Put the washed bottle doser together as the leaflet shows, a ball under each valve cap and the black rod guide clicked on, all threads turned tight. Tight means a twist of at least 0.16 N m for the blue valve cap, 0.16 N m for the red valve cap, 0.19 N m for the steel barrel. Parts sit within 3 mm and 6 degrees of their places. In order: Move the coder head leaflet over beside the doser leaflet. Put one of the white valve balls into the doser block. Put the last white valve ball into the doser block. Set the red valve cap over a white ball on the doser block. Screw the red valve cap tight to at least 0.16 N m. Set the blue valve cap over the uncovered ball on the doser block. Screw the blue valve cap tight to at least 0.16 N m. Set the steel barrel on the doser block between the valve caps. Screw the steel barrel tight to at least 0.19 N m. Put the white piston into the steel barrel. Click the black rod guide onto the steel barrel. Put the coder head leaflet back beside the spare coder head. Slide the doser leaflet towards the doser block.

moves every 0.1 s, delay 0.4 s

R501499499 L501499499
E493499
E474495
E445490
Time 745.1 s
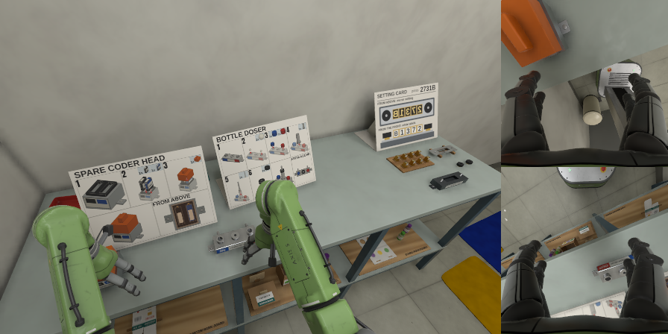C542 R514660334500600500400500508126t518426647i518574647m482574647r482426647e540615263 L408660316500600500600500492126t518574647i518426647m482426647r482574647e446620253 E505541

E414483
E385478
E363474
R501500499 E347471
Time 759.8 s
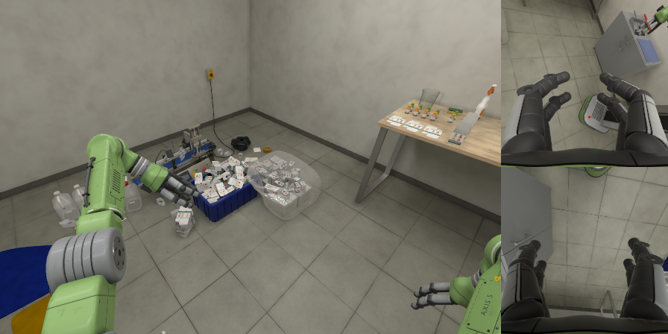C537 R622661310500600500422500563126t518426647i518574647m482574647r482426647e570619256 L454625381576565501535461415044t518530647i518470646m482470646r482530646e429594307 E504536

B478517552
B476518557
B474520561
B472521564
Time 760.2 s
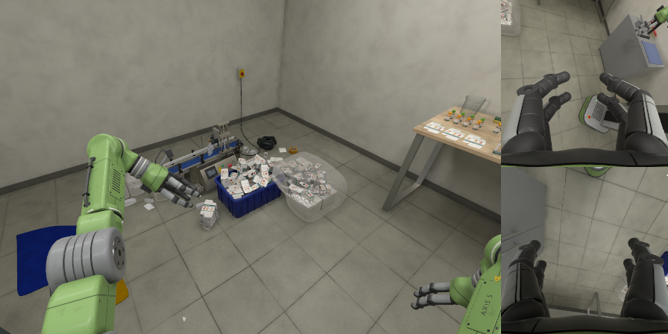C537 R622661310500600500422500563126t518426647i518574647m482574647r482426647e572619256 L454625381576565501535461415044t518530647i518470646m482470646r482530646e432594309 E504536

B470522568
B469523572
B468524575
B466525578
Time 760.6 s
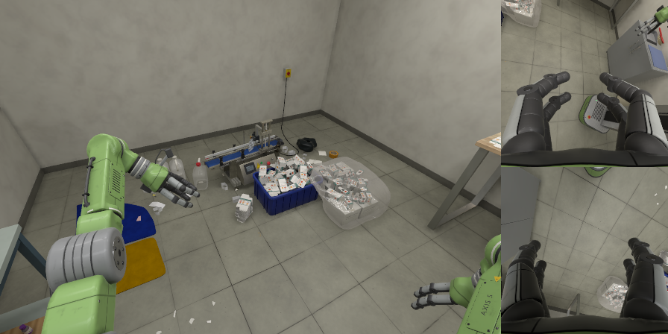C537 R622660310500600500422500563126t518426647i518574647m482574647r482426647e573619256 L454625381576565501535461415044t518530647i518470646m482470646r482530646e433594310 E504536

B465525580
B464526582
B464526583
B464526584
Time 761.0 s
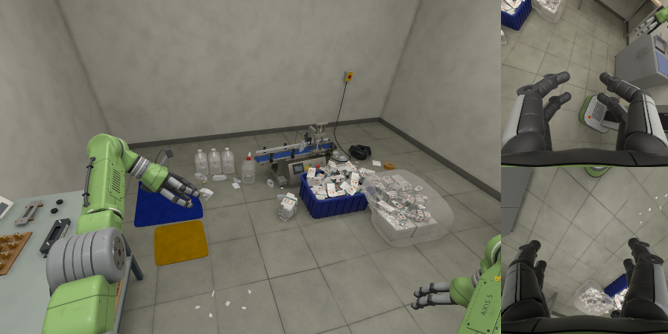C537 R622660310500600500422500563126t518426647i518574647m482574647r482426647e571619256 L454625381576565501535461415044t518530647i518470646m482470646r482530646e430594307 E504536

B463527585
B463527585
B462527586
B463527585
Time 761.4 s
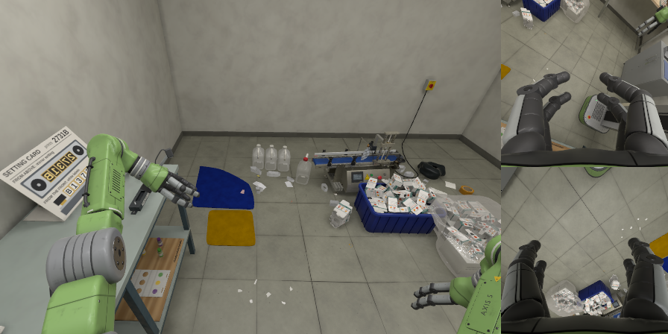C537 R622660310500600500422500563126t518426647i518574647m482574647r482426647e571619256 L454625381576565501535461415044t518530647i518470646m482470646r482530646e430594307 E504536

B463527585
B464526583
B464526582
B465525580
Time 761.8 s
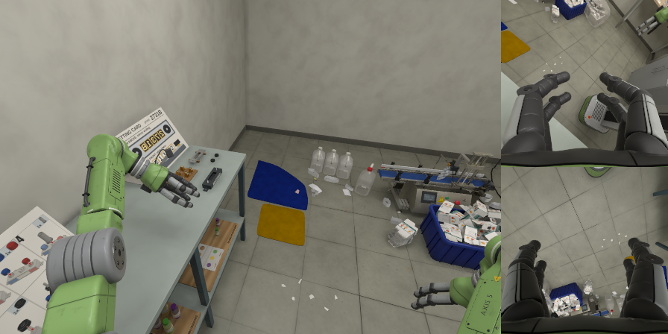C537 R622660310500600500422500563126t518426647i518574647m482574647r482426647e574619255 L454625381576565501535461415044t518530647i518470646m482470646r482530646e435594311 E504536

B466524578
B468524575
B469523572
B470522569
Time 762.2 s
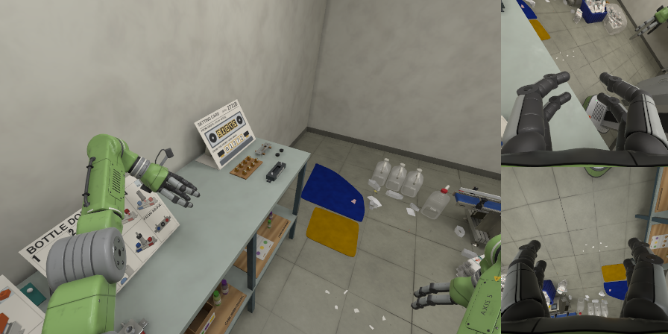C537 R622660310500600500422500563126t518426647i518574647m482574647r482426647e571619256 L454625381576565501535461415044t518530647i518470646m482470646r482530646e430594307 E504536

B472521566
B474520561
B475519557
B477518553
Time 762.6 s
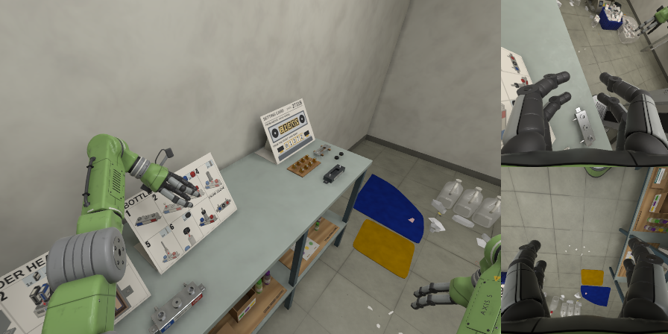C537 R622660310500600500422500563126t518426647i518574647m482574647r482426647e571619257 L454625382576565501535461415044t518530647i518470646m482470646r482530646e430594307 E504536

B479516549
B482514544
B484513539
B486511533
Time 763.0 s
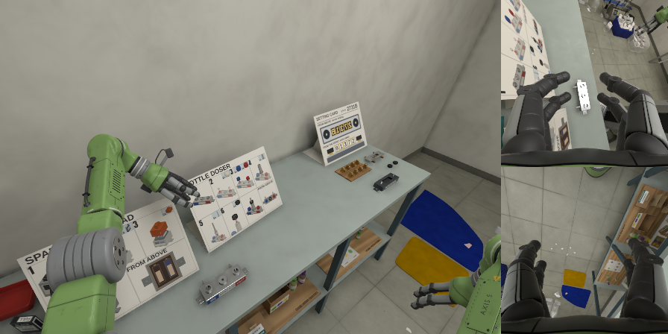C537 R622660310500600500422500563126t518426647i518574647m482574647r482426647e573619256 L454625382576565501535461415044t518530647i518470646m482470646r482530646e433594310 E504536

B488509528
B491508523
B493506517
B495504511
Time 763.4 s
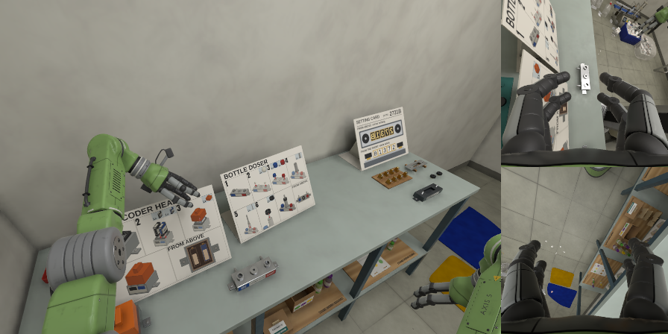C537 R622660311500600500422500563126t518426647i518574647m482574647r482426647e571619257 L454625382576565501535461415044t518530647i518470646m482470646r482530646e430594308 E504536

B497502506
hold
hold
hold
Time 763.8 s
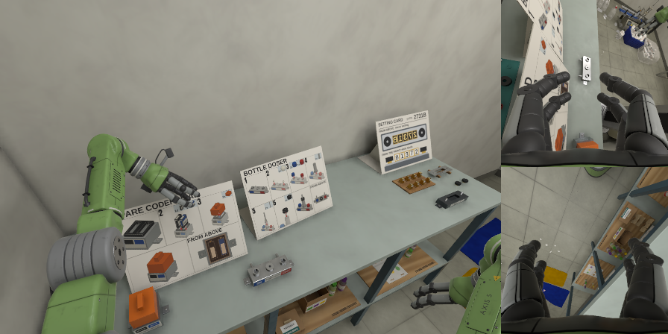C537 R623660311500600500422500563126t518426647i518574647m482574647r482426647e572619257 L454625382576565501535461415044t518530647i518470646m482470646r482530646e430594308 E504536

hold
hold
hold
B504504500
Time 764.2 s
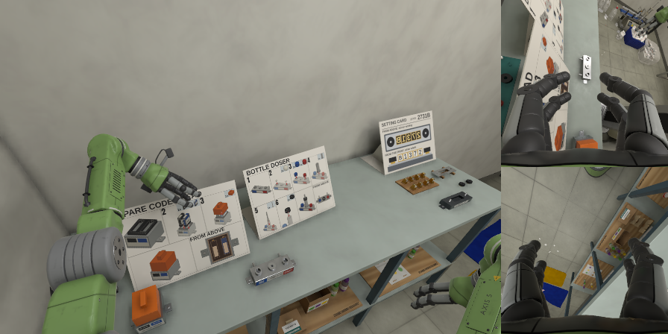C537 R622660311500600500422500563126t518426647i518574647m482574647r482426647e571619257 L454625382576565501535461415044t518530647i518470646m482470646r482530646e430594308 E504536

B513513500
B524524500
B532532500
B535535500
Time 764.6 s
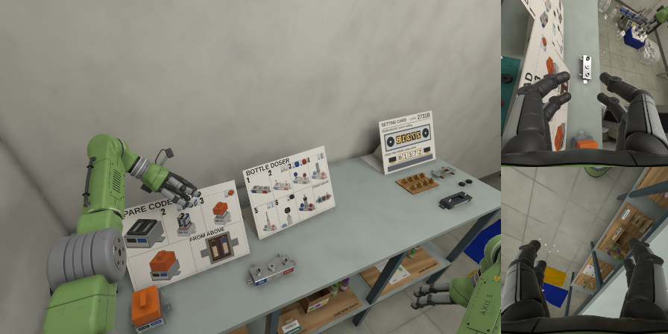C537 R622660311500600500422500563126t518426647i518574647m482574647r482426647e570619258 L454624382576565501535461415044t518530647i518470646m482470646r482530646e429594308 E504536

B534534500
B527527500
B516516500
hold
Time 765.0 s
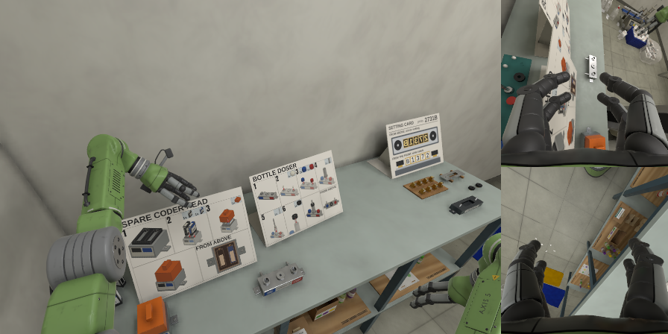C537 R621660311500600500422500563126t518426647i518574647m482574647r482426647e570619258 L453625382576565501535461415044t518530647i518470646m482470646r482530646e428594309 E504536

hold
hold
hold
hold
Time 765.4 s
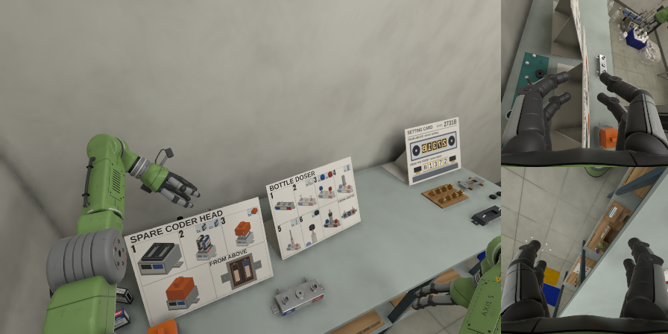C537 R624660308501600499422501563126t518426647i518574647m482574647r482426647e574618252 L455626380576565501535460415044t518530647i518470646m482470646r482530646e434593303 E504536

hold
hold
hold
hold
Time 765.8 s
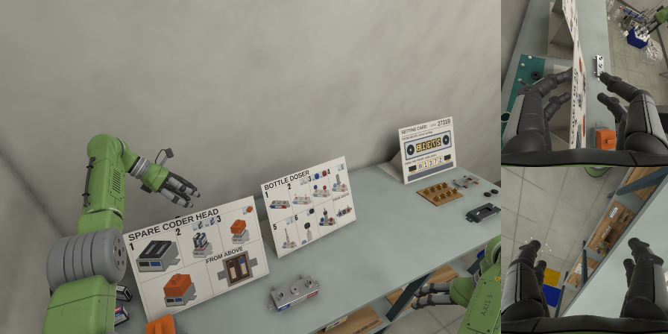C536 R621661311499600500422499563126t518426647i518574647m482574647r482426647e569619259 L453624382575566502535462415044t518530647i518470646m482470646r482530646e428594310 E504536

hold
R501500498 L501509497t500495500i500505500m500505500r500495500
L498522499500499500500
L498527497t500495500i500505500m500505500r500495500
